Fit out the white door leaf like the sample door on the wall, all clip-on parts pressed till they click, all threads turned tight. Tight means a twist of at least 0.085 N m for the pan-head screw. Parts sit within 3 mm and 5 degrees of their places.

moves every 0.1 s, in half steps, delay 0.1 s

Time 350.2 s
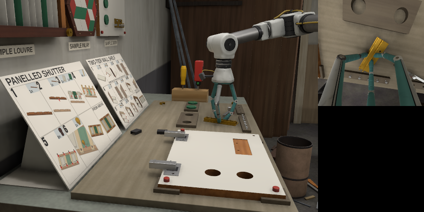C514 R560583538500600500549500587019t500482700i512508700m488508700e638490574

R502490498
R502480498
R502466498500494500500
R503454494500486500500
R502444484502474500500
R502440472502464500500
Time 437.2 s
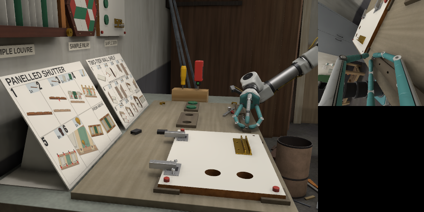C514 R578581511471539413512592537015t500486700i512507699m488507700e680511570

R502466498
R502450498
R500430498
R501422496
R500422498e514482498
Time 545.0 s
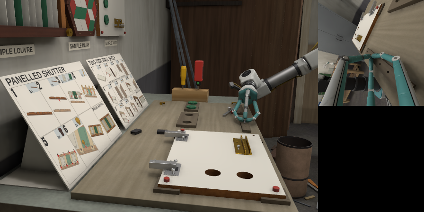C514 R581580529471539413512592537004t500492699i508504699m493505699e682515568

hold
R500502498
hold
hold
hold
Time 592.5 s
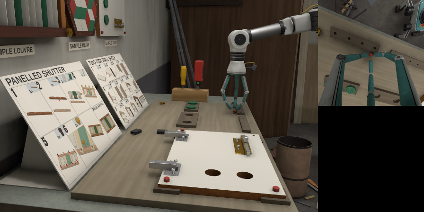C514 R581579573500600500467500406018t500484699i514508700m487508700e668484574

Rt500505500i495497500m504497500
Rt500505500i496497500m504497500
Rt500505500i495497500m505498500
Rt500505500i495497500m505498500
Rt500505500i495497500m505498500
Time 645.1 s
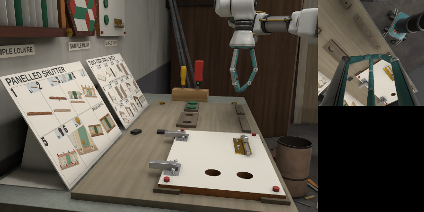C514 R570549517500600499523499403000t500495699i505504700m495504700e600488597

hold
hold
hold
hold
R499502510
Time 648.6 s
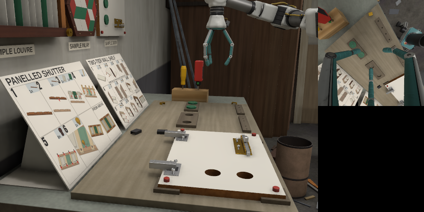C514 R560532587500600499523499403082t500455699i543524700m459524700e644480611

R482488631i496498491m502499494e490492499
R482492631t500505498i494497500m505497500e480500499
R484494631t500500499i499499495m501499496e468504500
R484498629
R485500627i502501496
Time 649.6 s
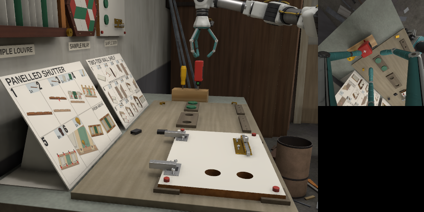C514 R552530644500600499523499403064t500461689i533519689m467519689e633477609

R500498512
hold
hold
hold
R502522498
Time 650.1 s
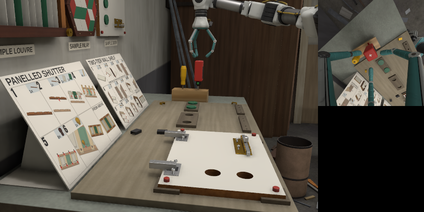C514 R551531648500600500523500403064t500461689i533519689m467519689e631477609

R502548498
R502576498e502520502
R502588498e497524504
R502596498
R502596498
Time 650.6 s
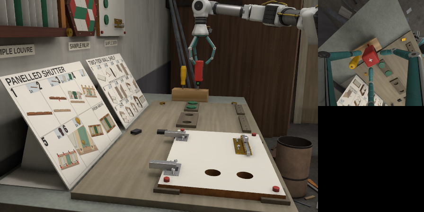C514 R551542648500600500523500403064t500461689i533519689m467519689e633479610

R503596496
R503590496
R503576496
R502558498
R502532498
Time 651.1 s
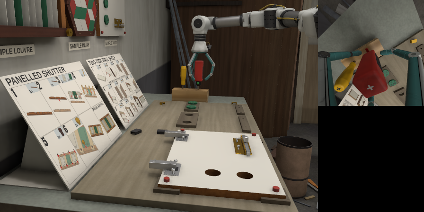C514 R551562648500600500523500403064t500461689i533519689m467519689e633482610

hold
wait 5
R501496496
hold
hold
hold
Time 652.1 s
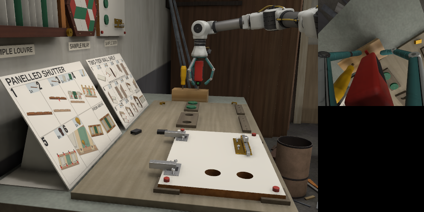C514 R551567648500600500523500403064t500461689i533519689m467519689e633482610

R502502498t500503493i498499493m502499493
R502506498t500505487i496498487m504498487
R502510498t500505487i496498487m504498487
R503512496t500504487i496498487m504498487
R503512496t500504491i496498491m504498491
R503512496t500505495i496498495m504498495
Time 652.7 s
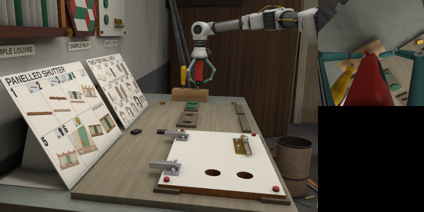C514 R551568648500600500523500403052t500467675i528516675m472516675e633482610

Rt500505498i497498498m503498498
Rt500505500i495497500m504497500
Rt500505500m505497500
Rt500505500i496497500m505497500
Rt500505500i499500500m505497500
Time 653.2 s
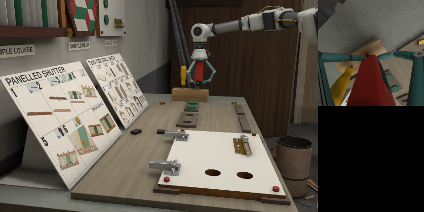C514 R551570648500600500523500403035t500476668i521512668m479512668e632483610

Rt500500499m505497500
Rm505497499
Rt500510495i489493494m510495494
Rt500518491i481489489m516491489
Rt500519490i480488488m517490488
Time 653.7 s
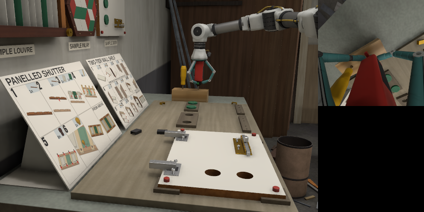C514 R551571648500600500523500403030t500478667i520511668m484509668e632483610

Rt500515491m517489489
hold
hold
hold
R503492496
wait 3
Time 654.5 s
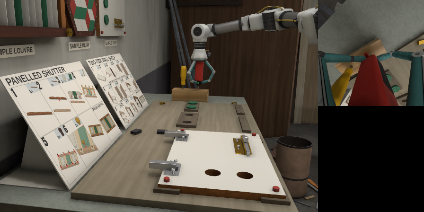C514 R551571648500600500523500403026t500481666i519511667m485509667e633483610

R502486498
R502476498
R503466496
R503458496e494506499
R503450496t500516490i479486486m519488487
R502440498t500519489i476485484m522487485
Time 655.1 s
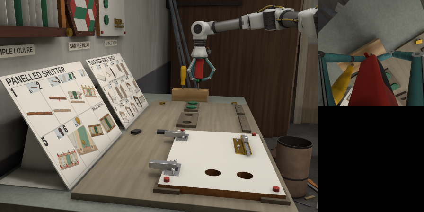C514 R551567648500600500523500403026t500481666i518511667m485509667e633482610

R503432496t500521487i474484482m524485483
R503428492
R498440469
R492456440
R484474407
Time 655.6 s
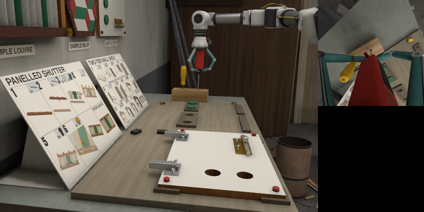C514 R551554647500600500523500403025t500481666i518511666m485509666e634480610

R480484384500498498500e498508500
R477488372
R476490367
R476492367498498500500
R478494366
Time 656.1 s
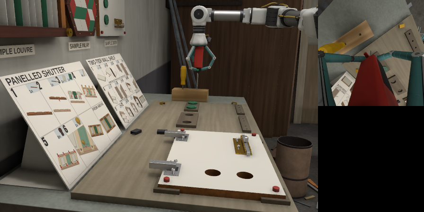C514 R546551624500600501524501403025t500481666i518511666m485509666e636480610

R476494367498496500500
R476496367
R476496367
R478498368498498500500
R478496368
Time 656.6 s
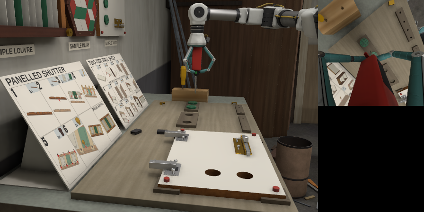C514 R540551596500600501526501403025t500481666i518511666m485509666e629481609

R477498370500496500500
R478498368
R478498368498496500500
R478498368
R476496367
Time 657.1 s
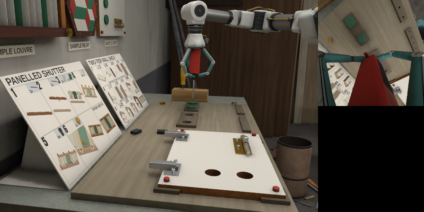C514 R535551568501600501528501404025t500481666i518511666m485509666e615487606

R477498370500498500500
R475498369500496502500e413530454
R478498368e414524448
R478496368e415524442
R478496368500498500500e410526431
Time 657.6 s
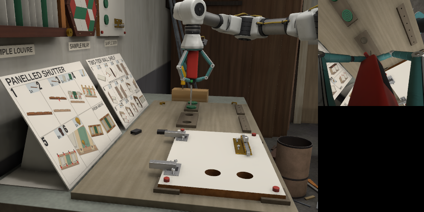C514 R529552540500600500530500405025t500481666i518511666m485509666e596494596

R478498368e415526428
R477498370500496500500
R477498370t500520488i474484482
R477500370
R479500372498498502500
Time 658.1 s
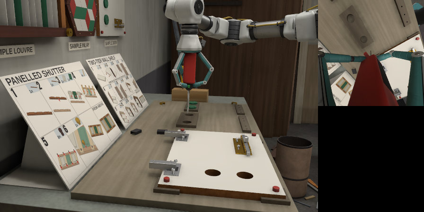C514 R523553512501600501532500405025t500481666i518511666m485509666e576499579

R480502382
R484502397500498502500
R489504420
R493506445
R498504469
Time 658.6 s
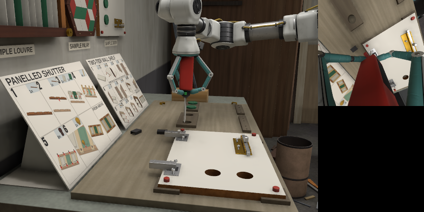C514 R519554487500600501533500406025t500481666i518510666m485509666e563502561

hold
hold
R502496498
hold
R504498501
R505512505
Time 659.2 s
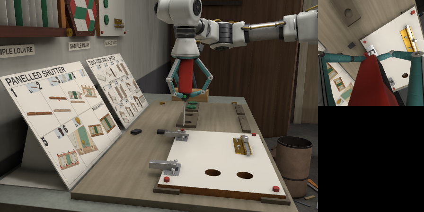C514 R518555484500600500533500406025t500481666i518510666m485509666e562503558

R509528509
R509532509
R507524505
R504514501
R502510498
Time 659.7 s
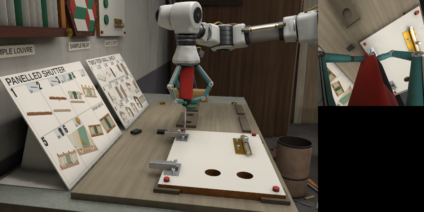C514 R519561485500600500533500406025t500481666i519510666m486509666e563505560

R502510498
hold
R502508498
hold
hold
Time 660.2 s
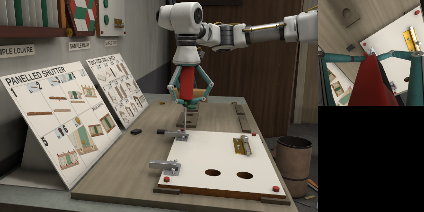C514 R519561485500600500533501406025t500481666i519510666m486509666e563505560

Ri473485481m522486484
R502506498
hold
hold
R502506498
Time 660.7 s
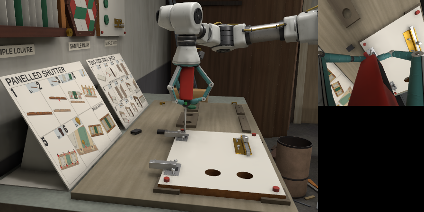C514 R519561485500600501533501406025t500481666i519510666m485509666e563505560

hold
R502506498
hold
R502508498
hold
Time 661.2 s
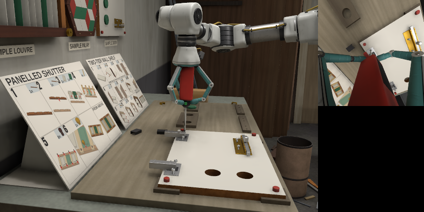C514 R519561485500600501533501406025t500481666i519510666m485509666e563505560

R502506498
hold
R502506498
hold
R502506498
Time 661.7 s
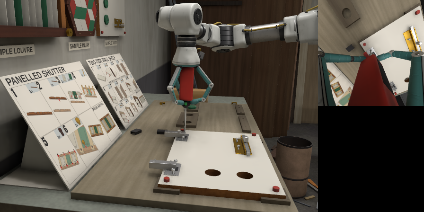C514 R519561485500600501533501406025t500481666i519510666m485509666e563505560

hold
R502508498
hold
R502506498
hold
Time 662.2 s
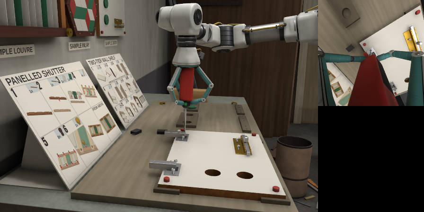C514 R519562485500600501533501406025t500481666i519510666m485509666e563505560

R502506498
hold
R502506498
R502508498
Ri472485480
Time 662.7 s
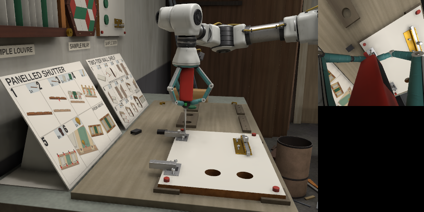C514 R519562485500600501533501406025t500481666i519510666m485509666e563505560

R502506498
hold
R502506498
hold
R502508498
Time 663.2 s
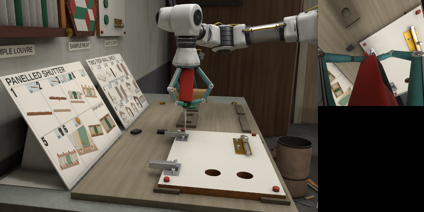C514 R519562485500600501533501406025t500481666i519510666m485509666e563505560

hold
R502506498
hold
R502506498
hold
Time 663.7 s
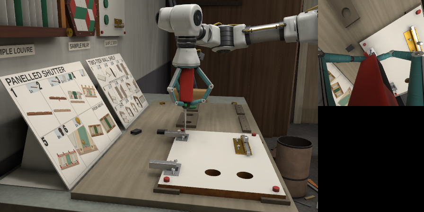C514 R519562485500600501533501406025t500481666i519510666m485509666e563505560

R502506498
R502508498
hold
hold
Rt500520489m521486485
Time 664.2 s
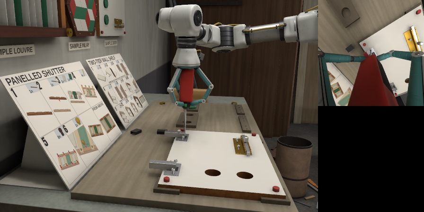C514 R519563485500600501533501406025t500481666i519510666m485509666e563506560

hold
hold
hold
hold
R502506498
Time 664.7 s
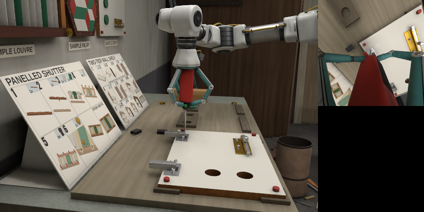C514 R519563485500600501533501406025t500481666i519510666m485508666e563506560

R502506498498500500500
hold
hold
hold
hold
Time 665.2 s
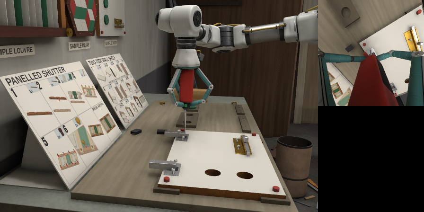C514 R519563485500600500534500406025t500481666i519509666m486509666e563506560

Ri471487481
hold
Ri470491481m518483485
hold
R506508501
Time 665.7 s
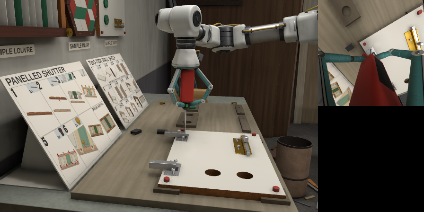C514 R518563485500600500535500406025t500481666i521507666m488511666e563506560

Ri469491481m517482485
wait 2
R504502499
R504496499i469492481m517481485
R504494499500500500500
R504494499500494500500
R504494499500484500500i468493481m517480484
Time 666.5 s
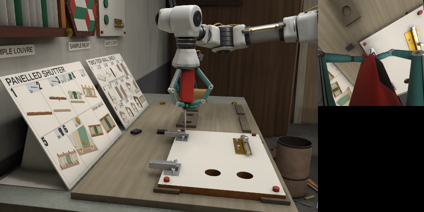C514 R518563485500600500536500407025t500481666i521508666m488511666e564506560

R506494499500472500500
R504494499500464500500
R504492499500462500500i469490480
R502490498500470500500
R503488496500480500500
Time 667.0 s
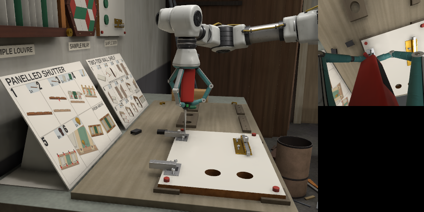C514 R519563485500600500556500417025t500482666i518511666m485508666e564505560

R502488498
R504486499
hold
hold
hold
